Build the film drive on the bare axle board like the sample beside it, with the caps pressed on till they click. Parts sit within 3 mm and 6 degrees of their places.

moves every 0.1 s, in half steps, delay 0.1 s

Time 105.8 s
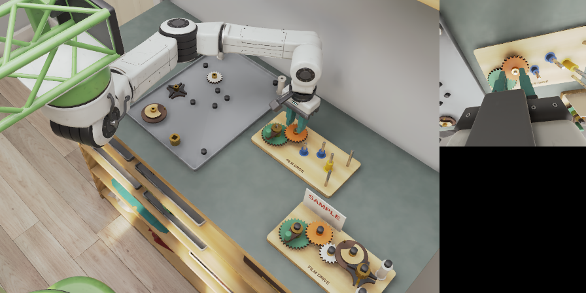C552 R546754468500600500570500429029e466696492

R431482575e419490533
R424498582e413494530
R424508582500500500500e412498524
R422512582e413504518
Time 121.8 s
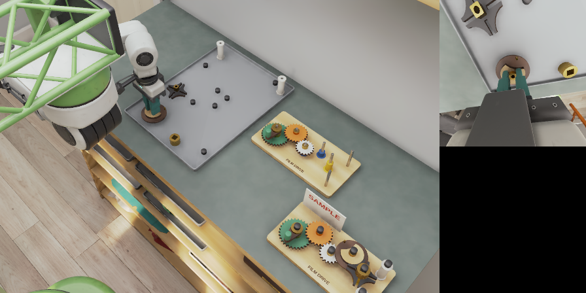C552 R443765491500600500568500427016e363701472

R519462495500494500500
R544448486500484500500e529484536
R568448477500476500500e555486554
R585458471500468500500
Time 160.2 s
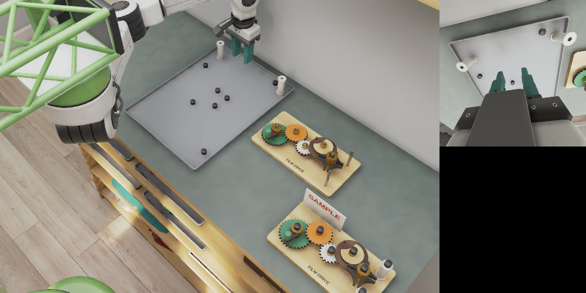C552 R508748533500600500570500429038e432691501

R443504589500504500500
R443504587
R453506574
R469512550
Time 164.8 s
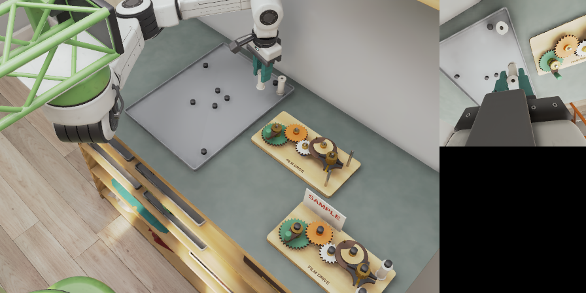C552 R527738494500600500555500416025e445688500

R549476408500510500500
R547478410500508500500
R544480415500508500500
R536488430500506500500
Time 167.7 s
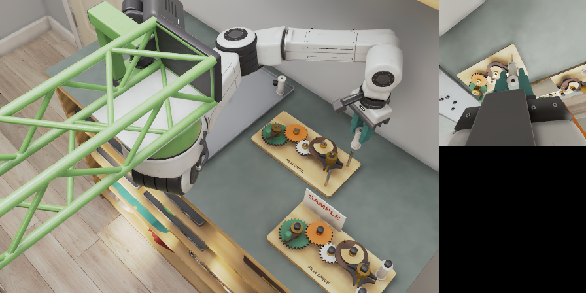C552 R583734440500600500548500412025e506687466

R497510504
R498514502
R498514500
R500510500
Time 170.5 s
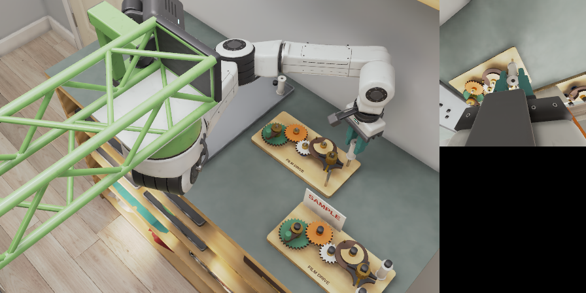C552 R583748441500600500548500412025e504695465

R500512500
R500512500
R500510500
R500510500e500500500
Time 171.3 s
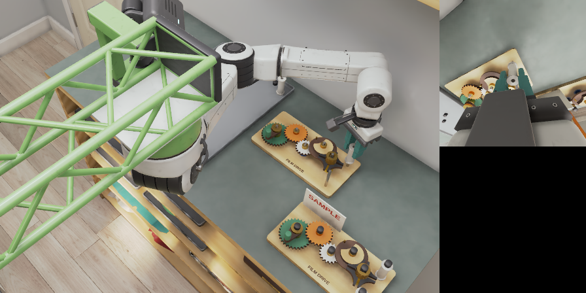C552 R583752441500600500548500412025e504697465

R500512498
R500510498
R498512500
R498512500
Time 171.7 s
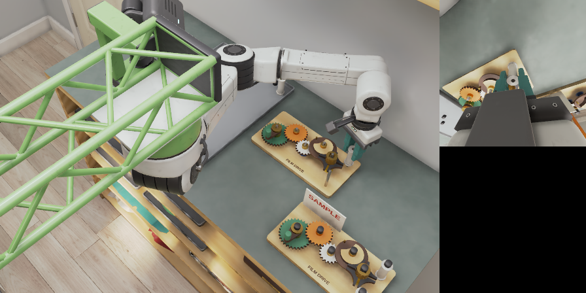C552 R583755441500600500548500412025e504698465

R498512500
R498512498
R498512498
R498510498
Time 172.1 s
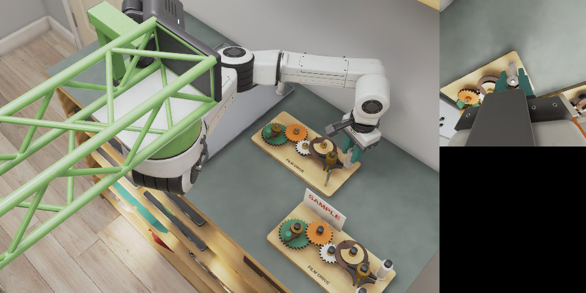C552 R583757441500600500548500412025e504700464

R498508498
hold
hold
R500500500
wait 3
R500500500500500500512
hold
hold
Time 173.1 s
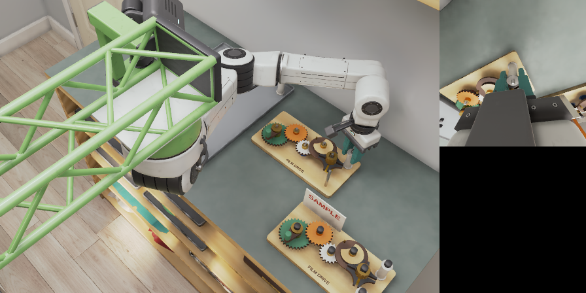C552 R583758441500600500548500412025e504700464

hold
hold
hold
R500496500
R500486498
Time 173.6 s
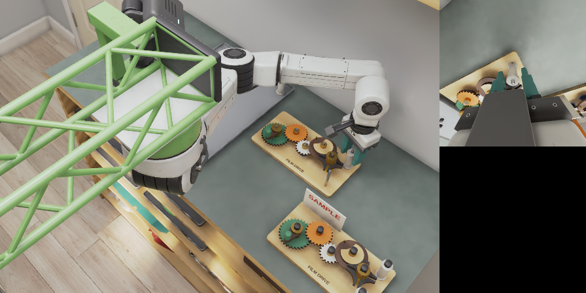C552 R583758441500600500548500412037e504700464

R498474498
R495450503
R492432513500498500500
R481434536500496500500
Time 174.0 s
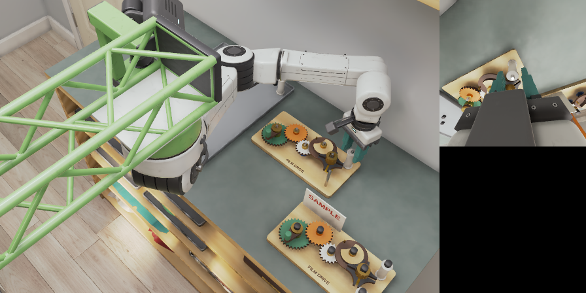C552 R582751441500600500548500412037e503696466

R465450560500494500500e459470521
R452474582500492500500e438480524
R449492594500490500500e432488521
R446506599498490500500
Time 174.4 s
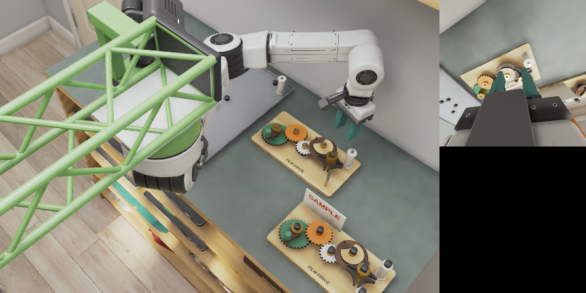C552 R575742455500600500552500415037e492692470

R444508599500490500500
R444512597500488502500
R444512597500488502500e449498507
R444512597500490500500e453498506
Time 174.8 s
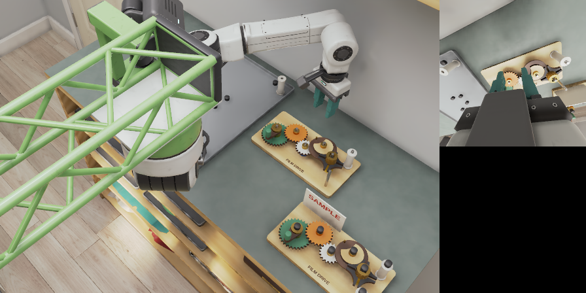C552 R563744475500600499559500419037e480692472

R444510599502490500500e455496504
R446512597502490500500e464500501
R446512597500490500500e471494502
R447512594500490500500
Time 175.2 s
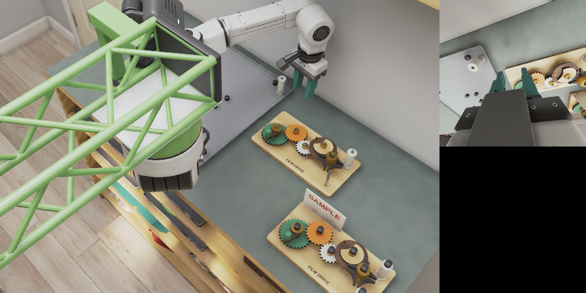C552 R551747496500600500564500423037e472692472

R449512588502490500500
R463514563
R478518539500496500500
R492512517
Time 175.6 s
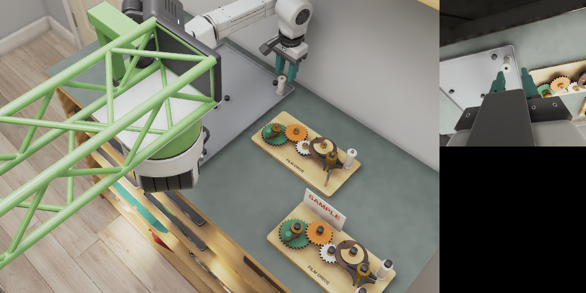C552 R542750512500600500568500427037e470692472

hold
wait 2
R500500500
hold
hold
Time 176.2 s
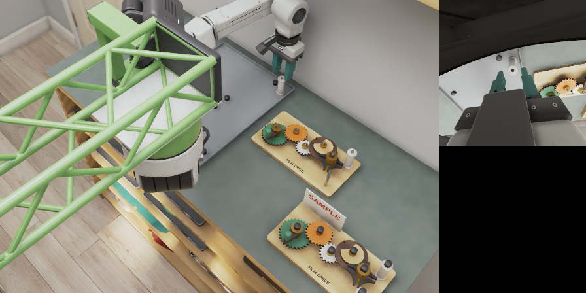C552 R542751513500600499569500428037e470692472

R500508500
R500518500
R500532500
R500540500
R500536500
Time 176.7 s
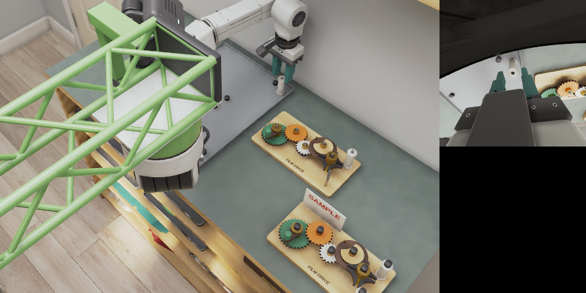C552 R542756513500600499569500428037e471696472

R500524500
R500512500
hold
hold
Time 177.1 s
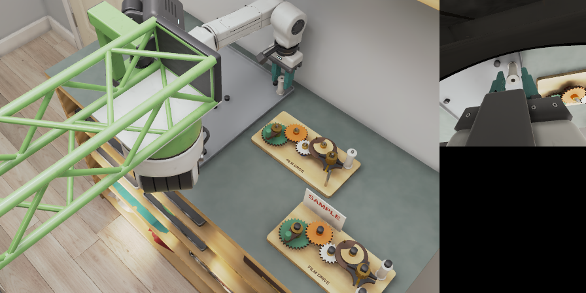C552 R542760513500600499569500428037e471698471

hold
hold
R500498500502500500463
hold
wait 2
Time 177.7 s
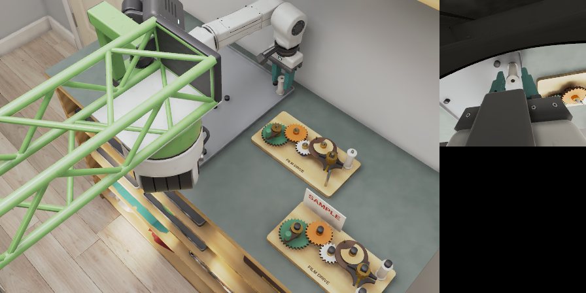C552 R542760513500600500569500428037e471698471

hold
hold
hold
hold
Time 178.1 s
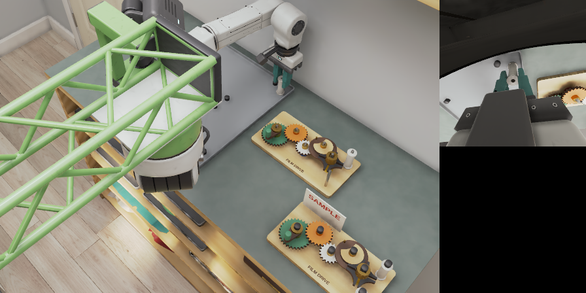C552 R542760513500600500569500428024e471698471

R498492498e496492501
R498480500e495484503
R501464492e495478505
R507450477500496500500
R513446451500492500500
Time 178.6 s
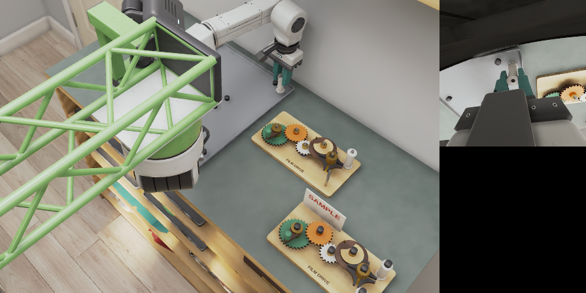C552 R542754511500600501570501428024e469694472

R521456424498490500500
R525468407498488500500
R526476399498486500500e496502499
R526480399500486500500e502498500
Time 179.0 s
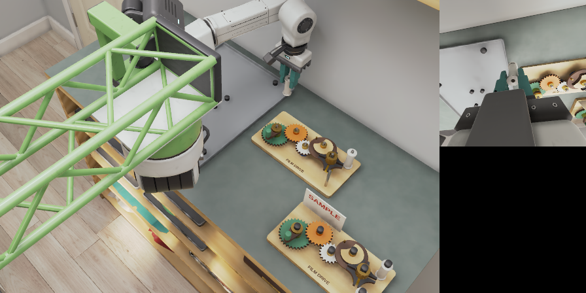C552 R547746493500600500576500435024e467693472

R526482399500486500500
R528482399498486500500
R528480397498486500500
R528480397500486500500e530500500
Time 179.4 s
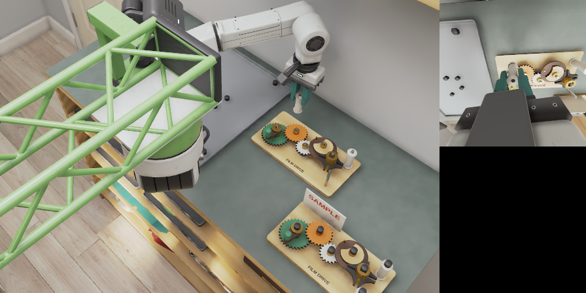C552 R552743475500600500581500442024e471694472

R526480399500486500500
R526480399498486500500e540482502
R526480399498484500500e548470501
R526480399500484502500e557478498
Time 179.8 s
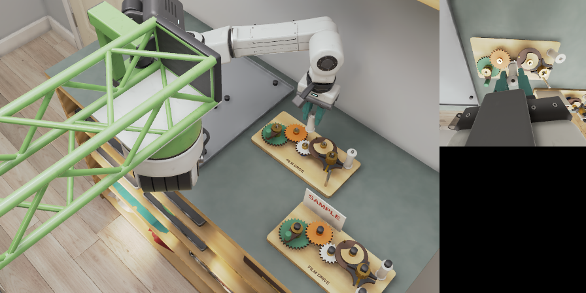C552 R558739454500600500587500450024e479691472

R526482399500486500500e559490494
R526484401498488500500
R525488409498488500500e564492487
R520500428500490500500e552484489
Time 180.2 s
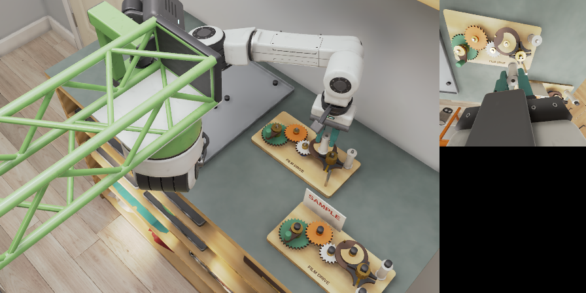C552 R563736433500600500591500459024e492689470

R512510455500492500500e531482494
R505512478e510490499
R501508492
hold
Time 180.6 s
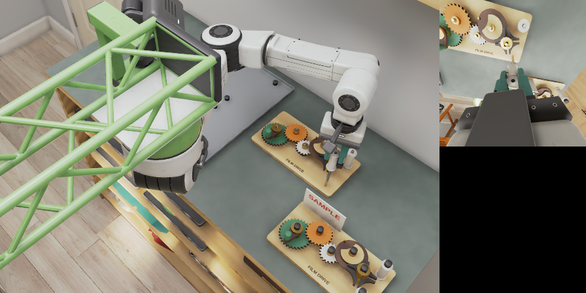C552 R565737425500600500593500463024e497687469

hold
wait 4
R500502500
R500506500
R500510500
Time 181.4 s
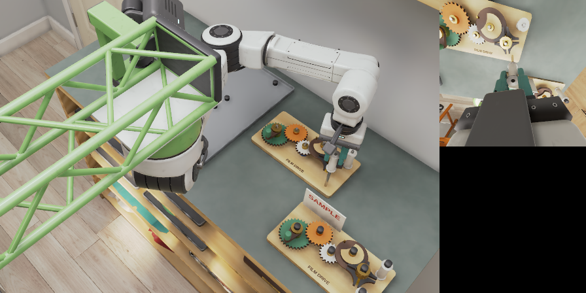C552 R565738425500600500593500463024e497687469

R500510500
R500510500
R500512500
R498512500
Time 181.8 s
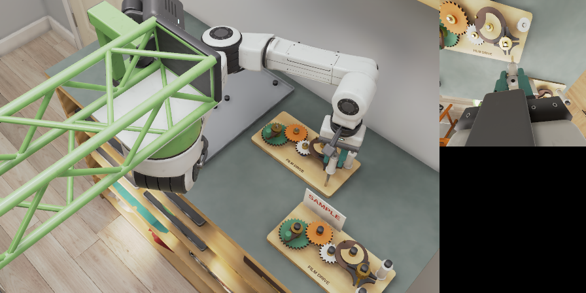C552 R565740425500600500593500463024e496689469

R500512500
R500510500
R500510500
R498510500
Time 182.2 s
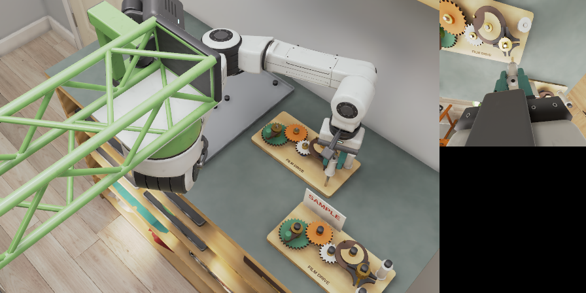C552 R565743425500600500593500463024e496690469

R500512500
R500512498
R500512498
R500510500
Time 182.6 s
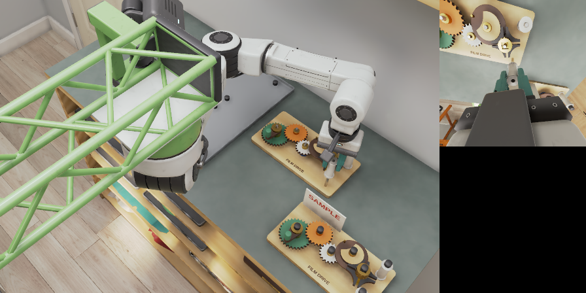C552 R565745425500600500593500463023e496692469

R500510500
R500512500
R500512500
R500510500
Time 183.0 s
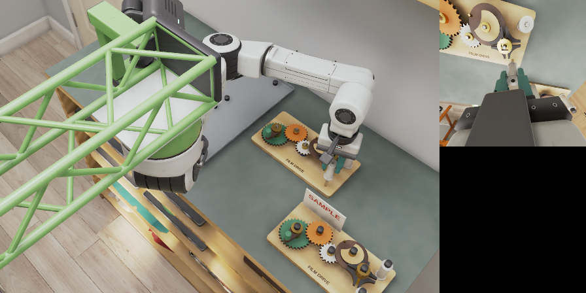C552 R565748425500600500593500463023e496693469

R500510500
R500512500e500500500
R500512500
R500510500
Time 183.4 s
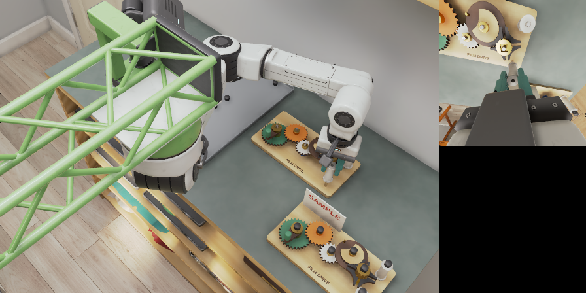C552 R565751425500600500593500463023e496694469

R500510498
R500510500
R500512500
R500512500
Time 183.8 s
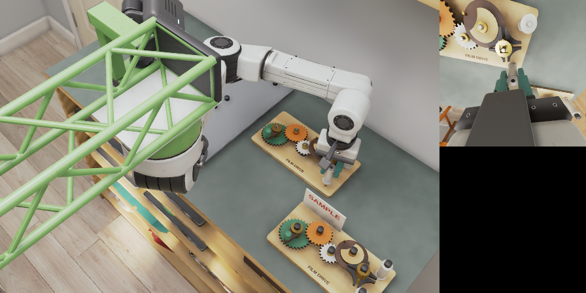C552 R565753425500600500593500463023e495695468

R500510498
R500510498
R500512500
R500512500
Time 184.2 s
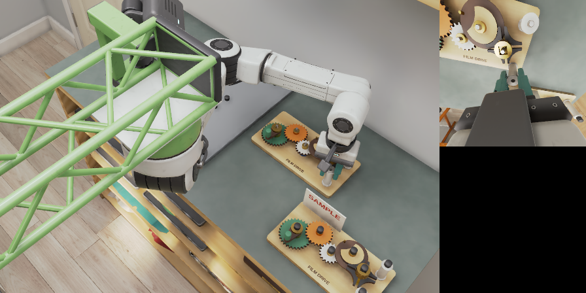C552 R565755425500600500593500463023e495697468

R500512500
R500510498
R500508498
R500506500
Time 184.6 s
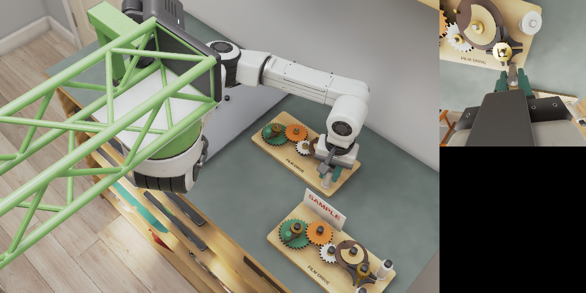C552 R565758425500600500593500463023e495698468

R500506500
hold
R500500500
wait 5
R500500500500500500510
hold
hold
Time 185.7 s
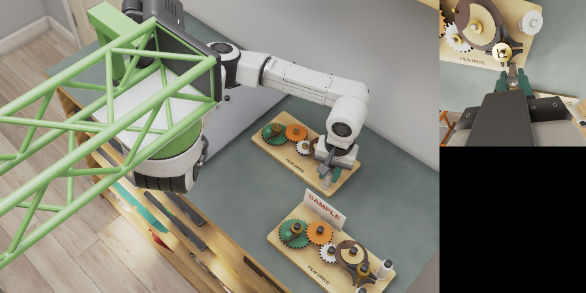C552 R565758425500600500593500463023e495698468

hold
hold
hold
R500498498
R500486498
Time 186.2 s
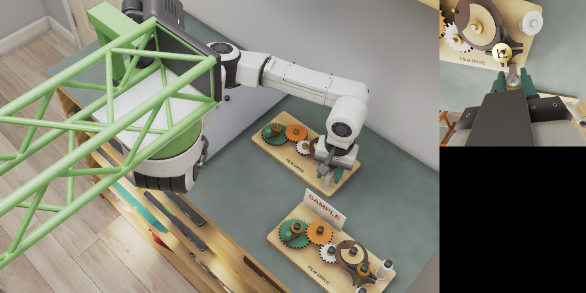C552 R565758425500600500593500463033e495698468

R500472500
R495450505
R490432511500502500500
R475434531500504500500
